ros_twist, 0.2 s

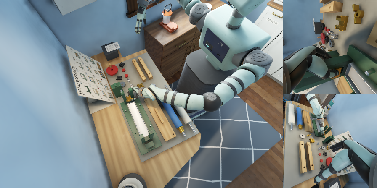R 451 -309 315, 0 0 -100, 77 64 0, 81, tips 13 -10 103, 18 89 104, 3 90 105. L 683 -1 83, 66 -1 -75, 2 100 0, 28, tips 13 -19 105, 18 -59 105, 4 -60 105. Base. Camera 740 396 875, -14 -43 -89, -91 41 -6

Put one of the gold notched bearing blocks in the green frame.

right_twist: {linear: {x: 0.000, y: 0.000, z: 0.000}, angular: {x: 0.00, y: 0.00, z: 0.00}}
right_gripper: {position: 0.081}
right_thumb: {thumb_x: 0.000, thumb_y: 0.000, thumb_z: 0.000}
right_index: {index_x: 0.000, index_y: 0.000, index_z: 0.000}
right_middle: {middle_x: 0.000, middle_y: 0.000, middle_z: 0.000}
left_twist: {linear: {x: 0.000, y: 0.001, z: -0.052}, angular: {x: 0.00, y: 0.00, z: 0.00}}
left_gripper: {position: 0.013}
left_thumb: {thumb_x: 0.000, thumb_y: 0.000, thumb_z: 0.000}
left_index: {index_x: 0.000, index_y: 0.000, index_z: 0.000}
left_middle: {middle_x: 0.000, middle_y: 0.000, middle_z: 0.000}
cmd_vel: {linear: {x: 0.000, y: 0.000}, angular: {z: 0.00}}
